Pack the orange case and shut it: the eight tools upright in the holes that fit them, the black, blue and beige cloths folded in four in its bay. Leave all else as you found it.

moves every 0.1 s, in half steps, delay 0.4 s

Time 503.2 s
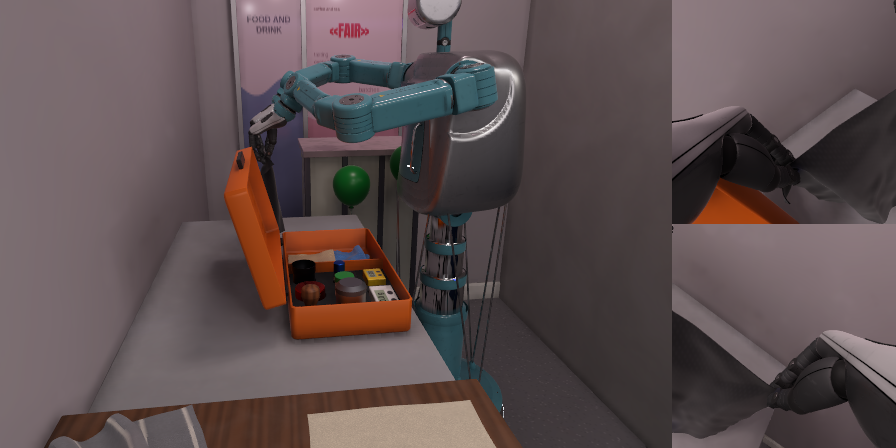C518 R441565651502599488401500485000t515539626i521551626m504548626e506507720 L449566603498599513599500515000t514461625i521451625m504451626e511530538

R534524506 L534524504
R536524506 L536522506
R538522506 L538522506
R540518506e512500514 L540520506
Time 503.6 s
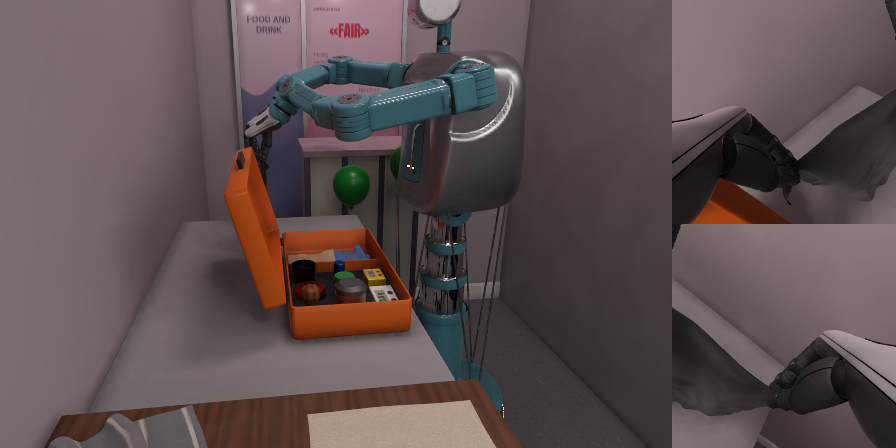C518 R440569651501600491401500485000t515539626i521551626m504548626e505508719 L447569604499600509599500514000t514461625i521451625m504451626e511530541

R540518506e512500514 L542518506
R540516506 L540518506e504508490
R540518506 L540518506
R540518506 L540518506
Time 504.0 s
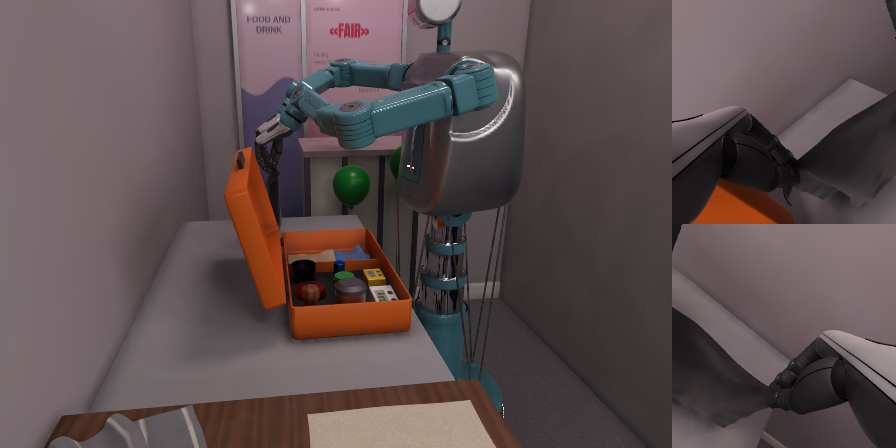C518 R447574652501600491401500485000t515539626i521551626m504548626e508510722 L454573605499600509599500514000t514461625i521451625m504451626e512534539

R540520506 L540518506
R540518506 L540518506
R540518506 L540518506
R540518506502500498500 L540518506500500498500
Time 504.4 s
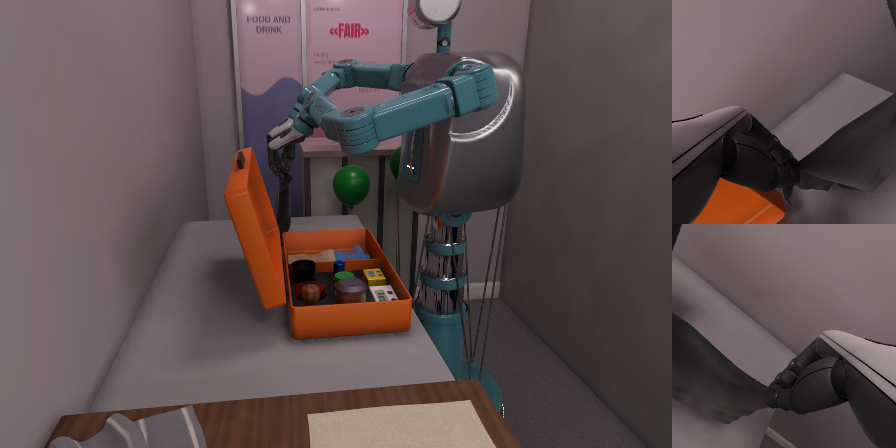C518 R456577653501600491401500485000t515539626i521551626m504548626e511511726 L463577606499600509599500514000t514461625i521451625m504451626e514537537

R540518506502500496500 L538516506500500496500
R540516506500500494500 L540516506500500494500
R540516506500500494500 L540516508
R542516506500500494500 L540516508500500496500e504510502
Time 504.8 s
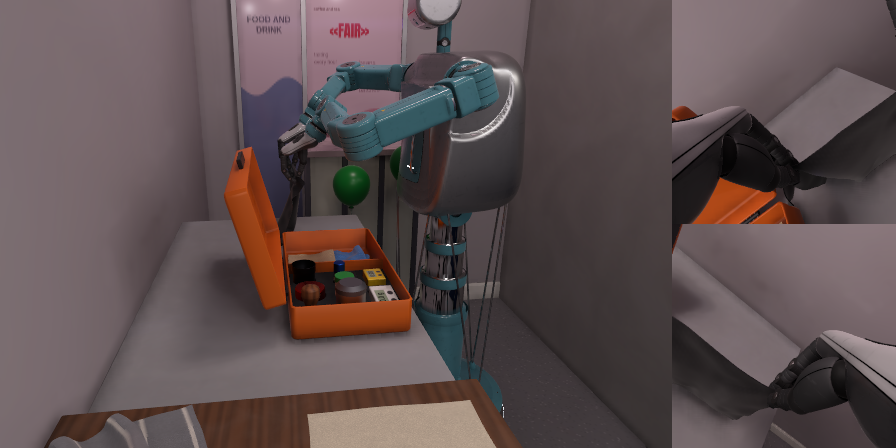C518 R465581655501600491401500485000t515539626i521551626m504548626e514514729 L472581607499600509599500514000t514461625i521451625m504451626e515541536

R540516506502500496500 L540518506500500494500e504508500
R540516506502500496500 L540516506502500494500
R538518506500500494500 L540518506500500494500
R536522506500500492500 L536522506500500494500
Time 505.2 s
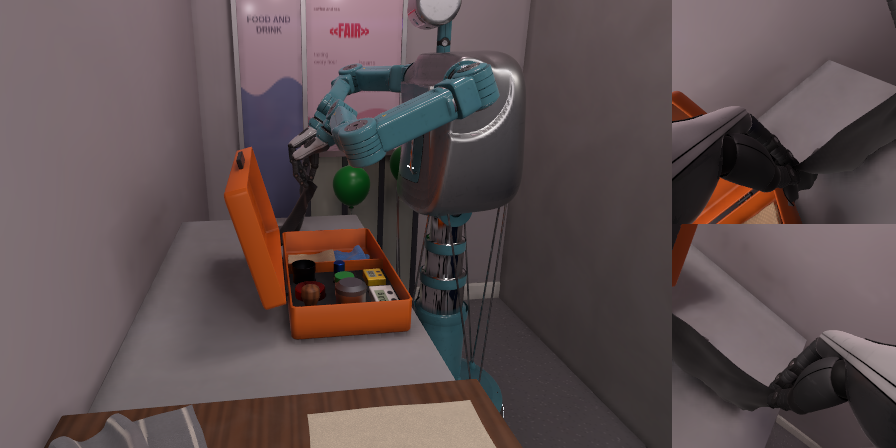C518 R473585656504600492401503485000t515539626i521551626m504548626e516516732 L480585609501600509599497515000t514461625i521451625m504451626e517544536

R534526506502500492500 L532526506502500492500
R530528504502500490500e498504498 L530528504502500490500
R528532504502500488500e496502498 L528530504502500488500
R522532504502500488500 L524532504502500488500
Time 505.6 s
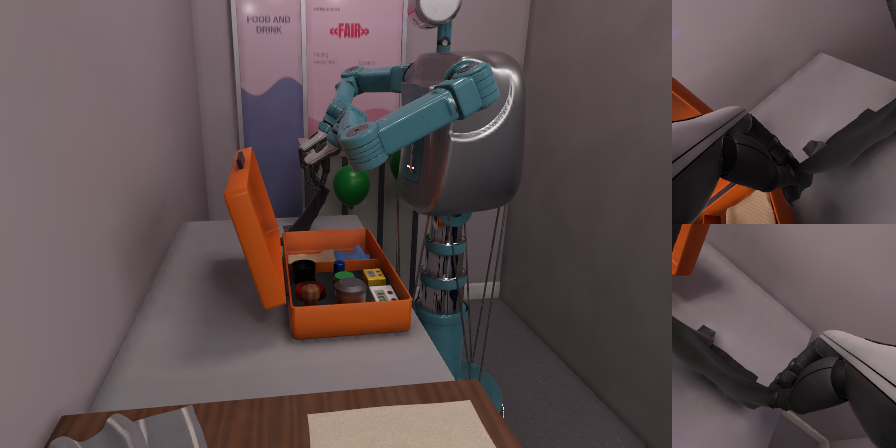C518 R482588657508599492401506486000t515539626i521551626m504548626e519517734 L489588610505599509599494515000t514461625i521451625m504451626e518547536

R518532504502500488500 L518534502502500488500
R512530502502500490500 L512530500502500488500
R506528500502500490500 L506526500502500490500
R502522500500500492500 L502522500502500492500
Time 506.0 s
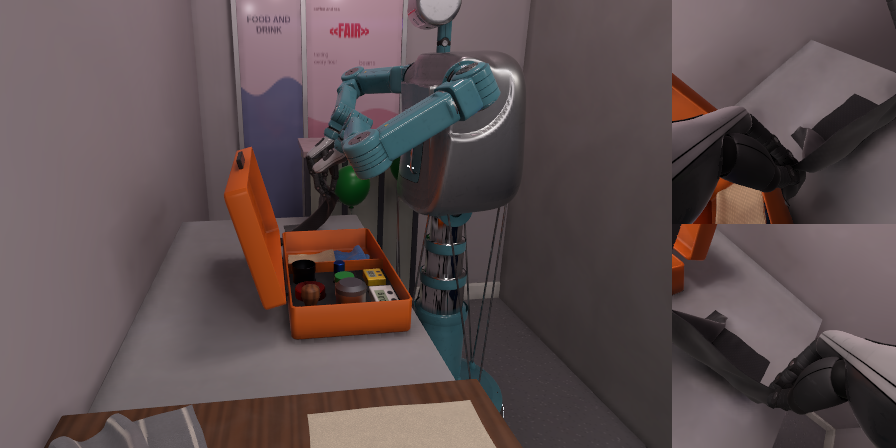C518 R489594658515599493402514486000t515539626i521551626m504548626e519519734 L496594611512599511598487515000t514461625i521450625m504451626e520551537

R502516500500500494500 L500518500
R500510500 L500510500500500498500
hold
R500500500
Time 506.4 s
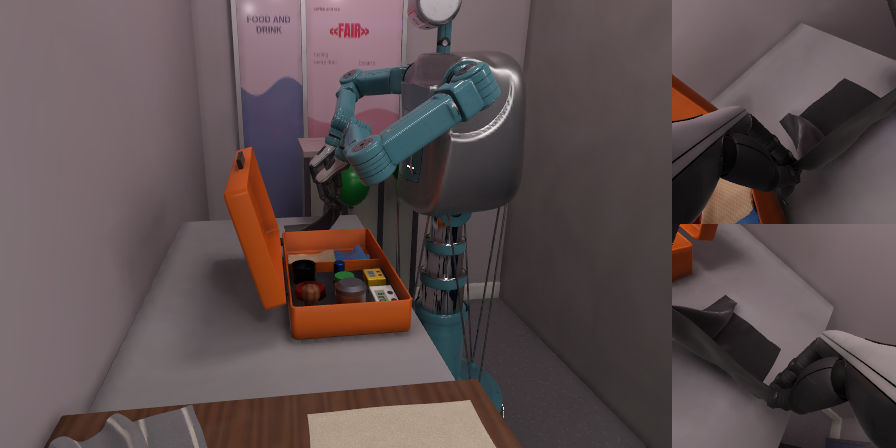C518 R492601659523597495403522486000t515540626i521551626m504548626e517521732 L499601611520597512597478514000t514461625i521450625m504451626e522554536

hold
hold
hold
hold
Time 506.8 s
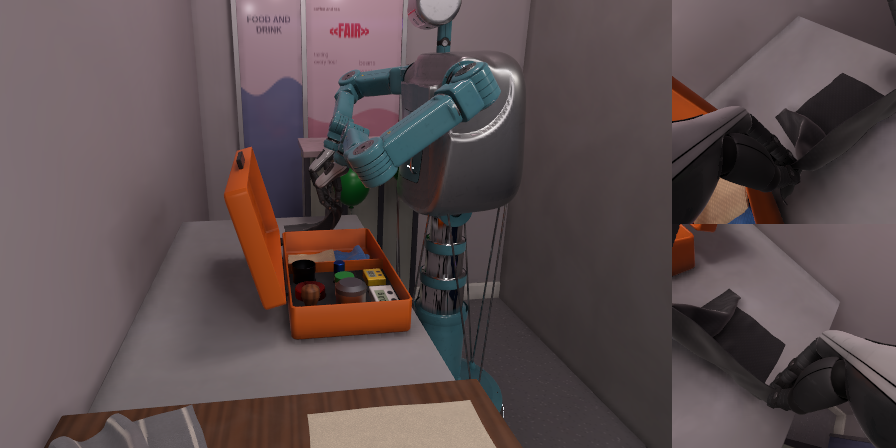C518 R492603659525597495404524486000t515540626i521551626m504548626e517522732 L499603611522597512596476514000t514461625i521450625m504451626e523555536

R492504498500500496500 L492502498500500496500
R484506496502500494500 L484504496500500492500e496490498
R476510492502500490500 L478508494502500490500e496490496
R474512490502498488500 L474510492502500488500e496492496
R472514490502498488500 L470512490502500488500
R470514492502500488500 L468512492502500488500
R470516492502500488500 L470514492502500488500
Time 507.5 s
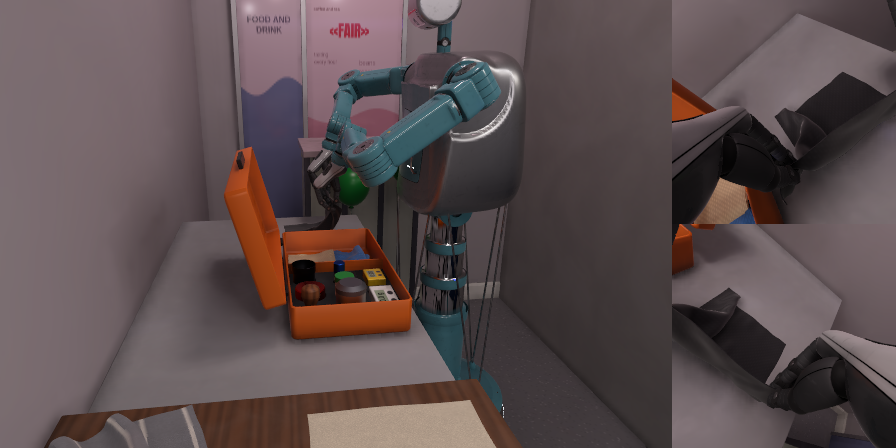C518 R491604659527596495405527486000t515540626i521551626m504548626e516522730 L498604611525596512595473514000t514461625i521450625m504451626e522555536

R472518492502500490500 L472516492502500488500
R472518492502500490500 L472516492502500490500
R472518492500500490500 L472518492502500492500
R472518492500500492500e480502472 L472518494502500492500
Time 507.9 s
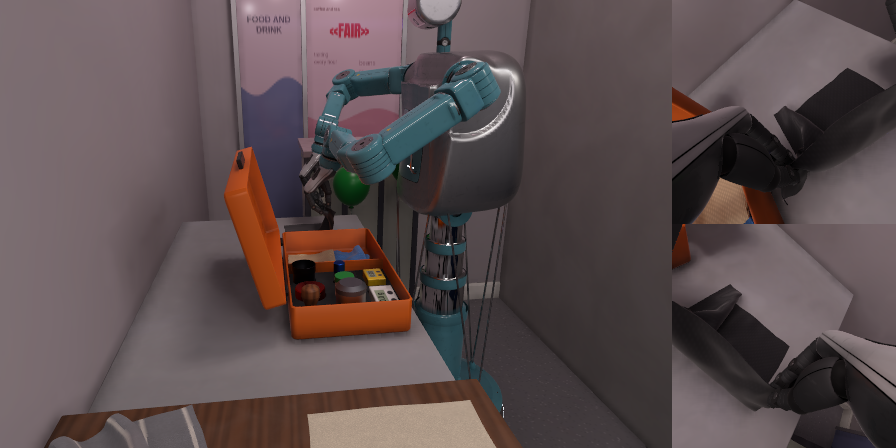C518 R485607657536593497408535486000t515540626i521551626m504548626e510521725 L492606609534593513592465514000t514461625i521450625m504451626e521553536

R472520494502500492500 L472520492502500490500
R472518494502500490500 L472520492502500490500
R474520494502500490500 L474520492502500492500
R474522494502500494500 L474520494502500494500
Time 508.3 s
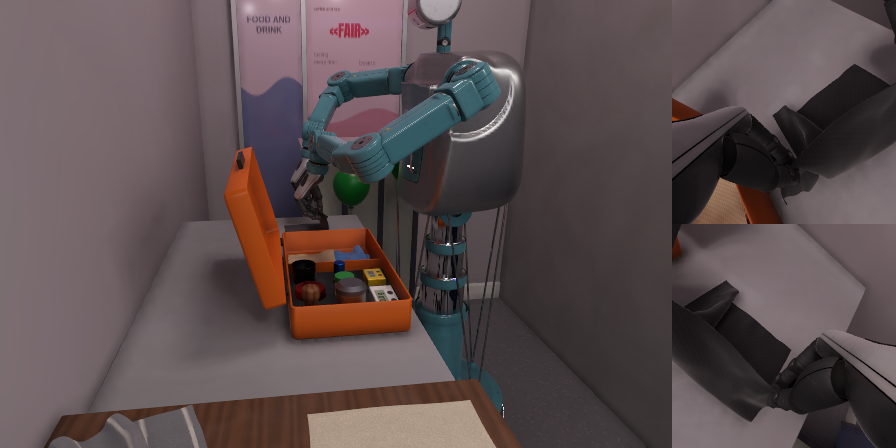C518 R480610655544590498411543487000t515540626i521551626m504548626e506522720 L486609608541590515589457513000t514461625i521450625m504451626e521553537

R476522492500500494500 L476522494500500494500
R476522492500500494500 L476522494500500494500
R476522494502502494500 L476522492500500494500
R476522494502500496500 L476522492502500496500
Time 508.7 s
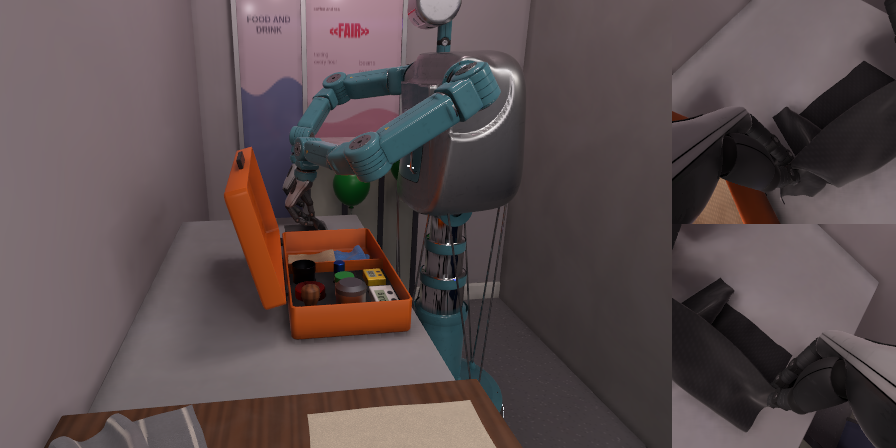C518 R474614654550587499414550487000t515540626i521551626m504548626e502524713 L481614606548586516586450512000t514461625i521450625m504451626e520553541

R476524494500500496500 L476522494502500496500
R478522494500500496500 L478522496500500496500
R480520496 L478520496
R482518496500500498500 L482518496500500498500
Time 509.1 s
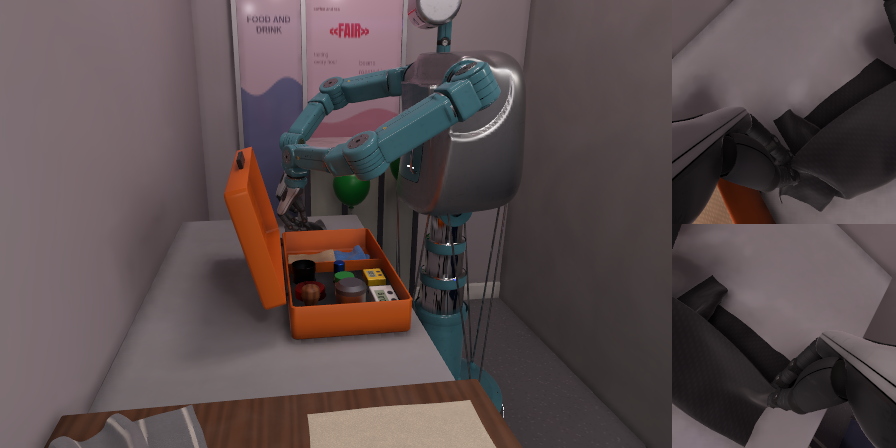C518 R469619652554584499417554488000t515540626i521551626m504548626e499528707 L476618605552584516583446512000t514461625i521450625m504451626e519553545

R486516496 L486516496
R488512498 L488514496
R490510498 L492510498
hold
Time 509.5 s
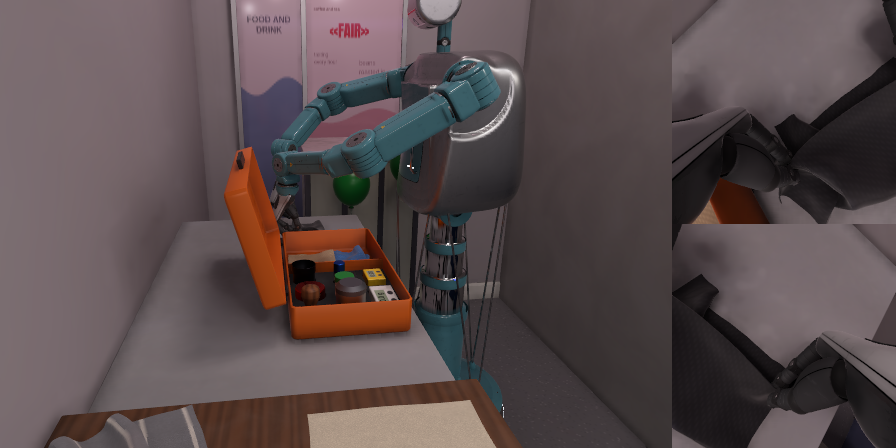C518 R464624651557582500418556488000t515540626i521551626m504548626e498532702 L471623604555582516582443512000t514461625i521450625m504451626e518553551

L498502500
hold
hold
R498500500502500498500t501514495 L498498500
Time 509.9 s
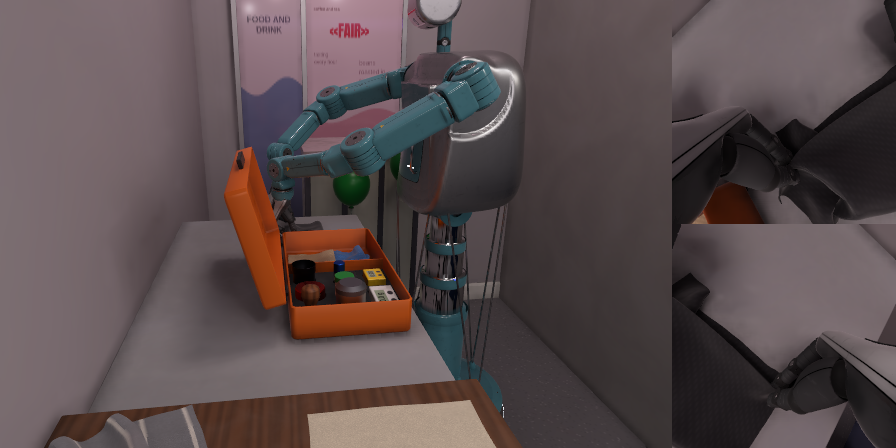C518 R461627650557582499419557488000t515540626i521551626m504548626e497535698 L468626603555582517581443511000t514461625i521450625m504451626e518553555

R498498500t501508496i500496498m500500498 Lt502491497i500502499m500499499e494490500
R498498500t500496499i500509501m500512501 L498498500t502503499i500491501m500489500
R496496500t500489499i500514499m500516499 L496498498500498498500t501511499i500485501m500486500
R494496498t500487500i500516500 L494496498t502512499i500482501m500487500
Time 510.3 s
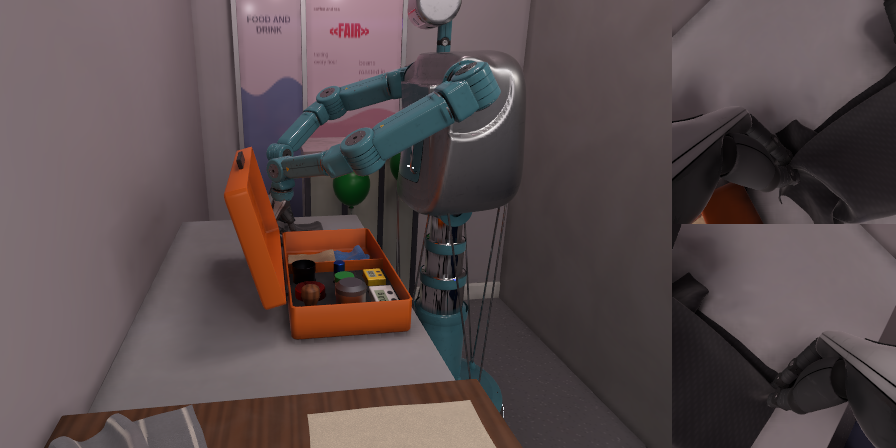C518 R461627650557582499419557488000t515540626i521551626m504548626e497535698 L468626603555582517581443512000t514461625i521450625m504451626e518553555

R492496498i500509499m500510499 L492494500500500502500i500486500m500491500
R492496498498500506500t500495500m500505500 L492494498498500508500i500494499
R492494498498500514500t500499500m500502500 L492494498498500512500t500501500i500499499
R492494500498500516500e500482516 L492494498498500516500
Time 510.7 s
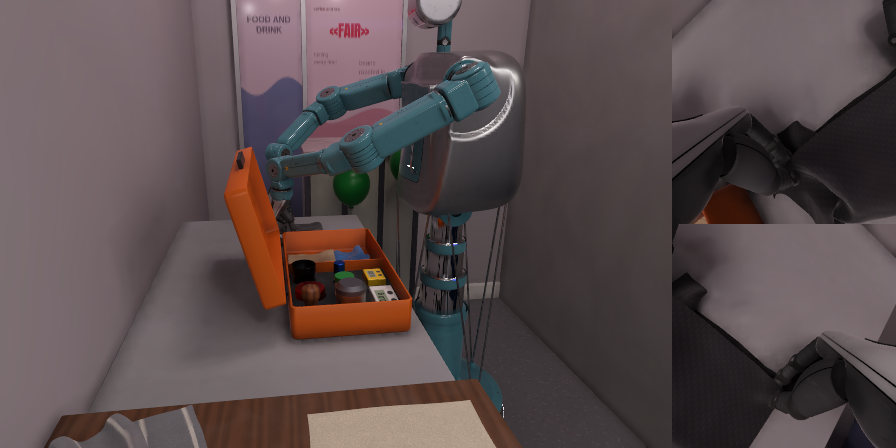C518 R461626650558581500419558488005t515537624i521558626m504557626e497535697 L468626603555582517581442512004t515464625i521445627m504443626e517551556

R490494500498500516500 L490494498498500516500
R488492498498500516500 L488494498498500516500
R490488498496500516500 L488490500498500516500
R492484500496500516500 L492484500498500516500
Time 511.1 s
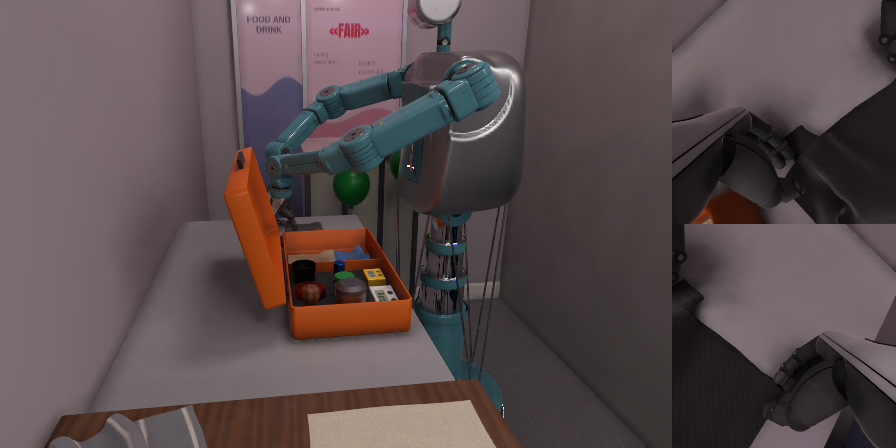C518 R459625650554584500416554488024t515527624i521567625m504567625e497534698 L466624603552584516584446513024t516473624i521433626m504434626e517551554

R496478500498500516500 L496478500498500516500
R500470498498500516500 L502470500498500516500
R504466500496500516500 L508468500498500514500
R506478500498500510500 L506478500498500510500
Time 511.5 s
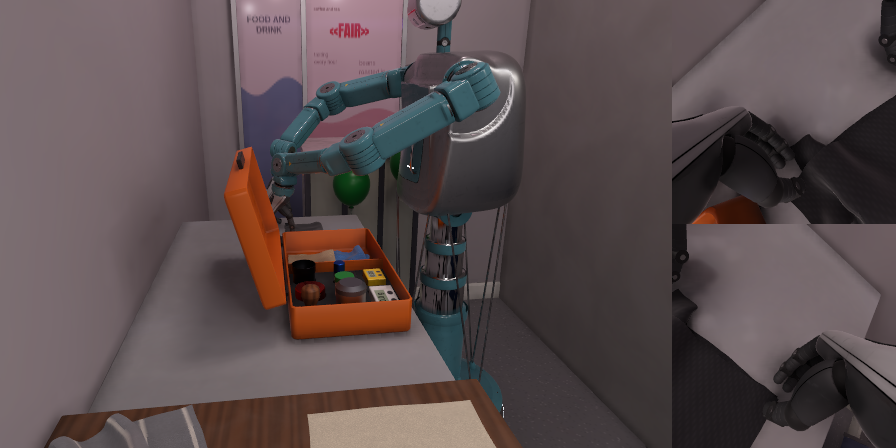C518 R456624650544590498411543487024t515527625i521567625m504566625e497531701 L463623602541590515589457513024t515473624i521434626m504434626e517551550

hold
R500500500
hold
Rt500497500i500502500m500503500 Lt500502500i500498500m500497500
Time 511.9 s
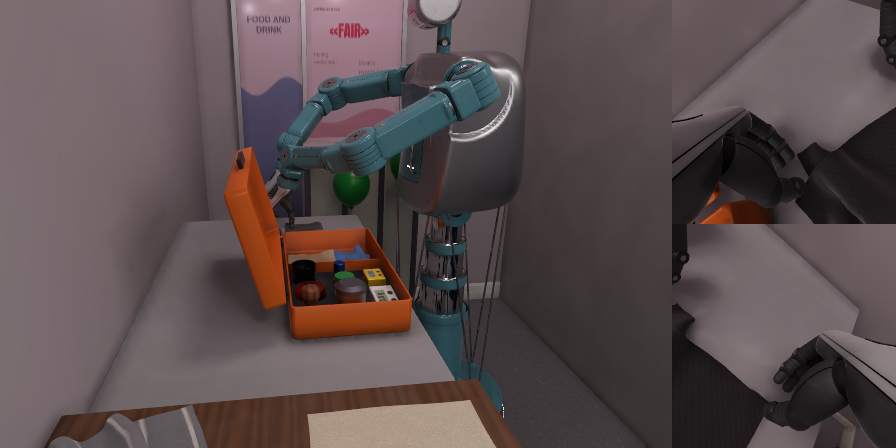C518 R456618650532595496406532486024t515527625i521567625m504566625e499527707 L463617602530594513594468514024t515473624i521434626m504434626e518550543

R504500500500500502500t500492500i500508500m500508500 L504500502500502502500t500508500i500492500m500492500e498494496
R510502500498500506500t500486500i500513500m500513500 L506500504500504504500t500513500i500487500m500487500
R516504502498500508500t500483500i500517500m500516500 L510500504500504506500t500517500i500483500m500484500
R520504502498500508500t500482500i500518500m500518500 L512500504500506508500t500519500i500482500m500482500
